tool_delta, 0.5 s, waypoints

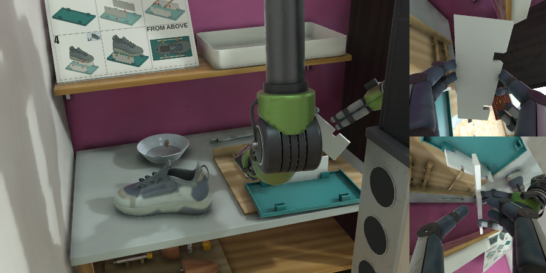R 342 477 1086, -70 64 30, -52 -18 -83, 30, tips 0 -24 145, 12 23 147, -12 23 147. L 260 495 1126, 58 15 80, 49 -85 -20, 64, tips 0 41 145, 12 -40 146, -12 -40 147. Base. Camera 1458, -2 42 91, 100 5 0

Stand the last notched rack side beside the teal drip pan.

R501502533498501501501t500500500i500501500m500500500 L500500500500500500485t500476495i500520496m500520496 B500500500
